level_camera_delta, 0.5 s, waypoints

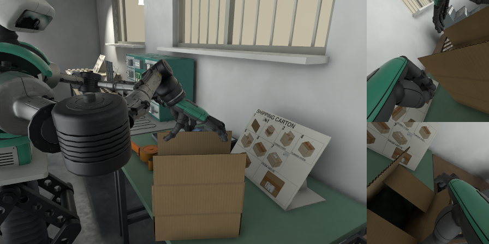R 34 279 665, -1 100 -1, 99 1 10, 96, tips 14 -34 109, 22 128 109, 4 129 110, -13 131 105, -30 122 87. L 18 315 870, 36 89 -29, -69 46 55, 0, tips 13 -42 124, 22 -50 125, 4 -51 125, -12 -51 122, -28 -53 109. Base. Camera 574, 0 31 95, 100 -1 0

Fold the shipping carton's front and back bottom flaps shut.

R506495468506500501500t501497497i500501499m500501499r500500499l499503496 L502496482499501499500t501498499i499502499m500502500l500499500 B500500500
